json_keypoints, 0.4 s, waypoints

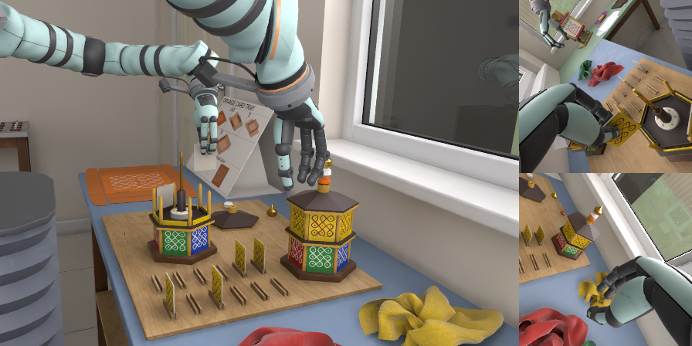R 452 -290 270, 0 0 -100, 90 43 0, 23, tips 13 21 105, 18 57 105, 3 57 105. L 470 128 224, 1 -1 -100, 4 100 -1, 0, tips 13 -32 104, 18 -42 105, 3 -42 105. Base. Camera 172 -770 415, 41 88 -25, 91 -42 3
{"right": {"points": [452.1, -290.1, 389.8, 432.7, -299.1, 269.8, 471.6, -280.5, 269.9], "thumb": [12.6, 21.5, 104.7], "index": [18.1, 57.2, 105.0], "middle": [2.9, 57.0, 104.9]}, "left": {"points": [469.8, 129.0, 343.6, 470.8, 138.2, 223.6, 470.0, 118.2, 223.7], "thumb": [12.7, -31.8, 104.2], "index": [17.6, -41.8, 105.1], "middle": [3.5, -42.2, 105.0]}, "base": [0.0, 0.0, 0.000]}

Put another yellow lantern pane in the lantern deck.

{"right": {"points": [451.9, -290.1, 390.0, 432.5, -299.0, 270.0, 471.4, -280.5, 270.1], "thumb": [12.7, 21.0, 103.8], "index": [18.1, 58.1, 104.9], "middle": [3.0, 57.6, 104.9]}, "left": {"points": [441.6, 158.4, 321.7, 445.4, 166.5, 201.6, 436.1, 148.8, 201.8], "thumb": [13.8, -42.3, 100.3], "index": [16.8, -35.3, 102.3], "middle": [3.7, -38.3, 103.1]}, "base": [0.1, 0.0, 0.000]}
